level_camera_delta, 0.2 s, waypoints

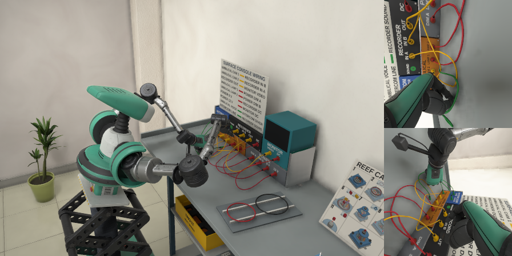R 190 753 1512, 65 69 33, -47 1 88, 13, tips 14 27 125, 15 66 125, 7 44 74, -10 40 66, -21 39 60. L 48 934 1676, -8 72 69, -99 0 -12, 0, tips 14 -39 124, 18 -49 125, 6 -43 71, -10 -41 63, -21 -39 57. Base. Camera 948, 0 43 90, 100 0 0

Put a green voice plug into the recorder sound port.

R500500500500500500501t500500500i499501500m500500500r500500500l500500500 L484501489500500501500t502483494i502512494m500500497r499500498l500500498 B500500500
